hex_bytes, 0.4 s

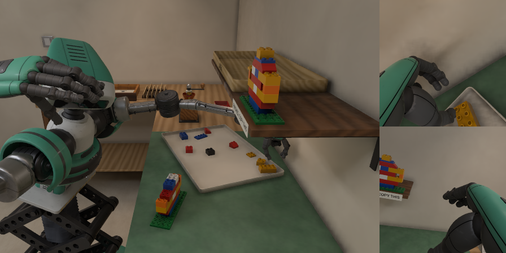R -193 157 470, 65 70 30, 76 -59 -27, 96, tips 15 -12 123, 21 106 124, 4 106 125, -13 107 122, -28 104 102. L 346 548 1016, 20 98 3, -98 20 -6, 39, tips 14 -20 124, 23 -74 125, 6 -73 125, -10 -40 66, -21 -38 59. Base. Camera 621, 0 39 92, 100 -1 0

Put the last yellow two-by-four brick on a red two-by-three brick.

80080080080080080000080080080080080080080080080080080080080080080082A88292580A8177FE98D800800800800800800800800800800800800800800800800800800
